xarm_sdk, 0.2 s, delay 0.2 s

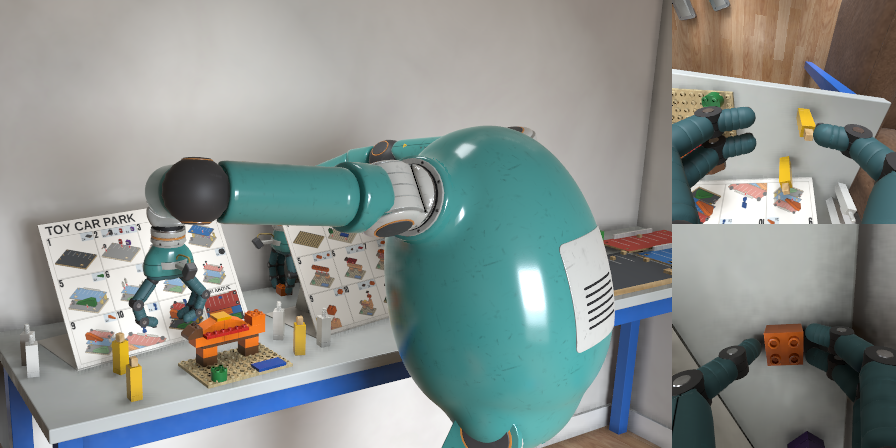R 644 -238 23, 0 1 -100, 90 -44 -1, 37, tips 0 -28 145, 12 26 147, -12 26 146. L 405 371 159, 1 1 -100, 29 96 1, 43, tips 0 31 130, 12 -29 131, -12 -29 131. Base. Camera -663 1362 714, 57 -79 -25, -81 -59 3
right.set_servo_cartesian([644.3, -238.2, 23.0, -179.6, -0.3, 63.6])
right.set_gripper_position(249)
right.move_thumb(0.0, -28.1, 145.1)
right.move_index(11.5, 25.9, 146.5)
right.move_middle(-11.5, 26.1, 146.5)
left.set_servo_cartesian([405.2, 371.5, 158.5, 179.5, 0.3, 163.2])
left.set_gripper_position(290)
left.move_thumb(0.0, 31.1, 129.7)
left.move_index(11.5, -29.0, 130.5)
left.move_middle(-11.5, -29.1, 130.7)
base.move(0.0, 0.0, 0.0)

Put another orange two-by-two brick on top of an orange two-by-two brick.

right.set_servo_cartesian([644.2, -238.2, 22.4, -179.6, -0.2, 63.6])
right.set_gripper_position(95)
right.move_thumb(0.0, -20.4, 144.5)
right.move_index(11.5, 18.8, 146.5)
right.move_middle(-11.5, 19.0, 146.5)
left.set_servo_cartesian([405.2, 371.4, 158.2, 179.5, 0.3, 163.2])
left.set_gripper_position(291)
left.move_thumb(0.0, 31.4, 129.7)
left.move_index(11.5, -29.3, 130.6)
left.move_middle(-11.5, -29.1, 130.8)
